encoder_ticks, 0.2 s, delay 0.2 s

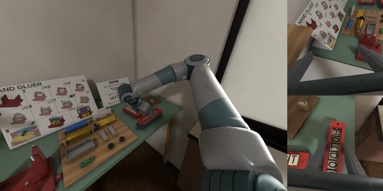R joints 125 46 -125 123 -94 107 152, 516 -414 60, 7 -66 -75, -99 -11 0, 47. L joints 102 63 -54 87 -65 92 -24, 610 372 324, 42 -61 -67, -86 -50 -7, 128. Torso joints 457. Base. Head -38 25. Camera 127 -56 435, 71 -55 -43, -61 -79 0
3470,2567,623,3450,982,3269,3774,47,3203,2764,1434,3041,1306,3092,1770,128,457,0,0,2048,1618,2334

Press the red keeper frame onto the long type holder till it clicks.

3465,2569,621,3453,974,3266,3773,37,3203,2764,1434,3041,1306,3092,1770,128,457,0,0,2048,1619,2334
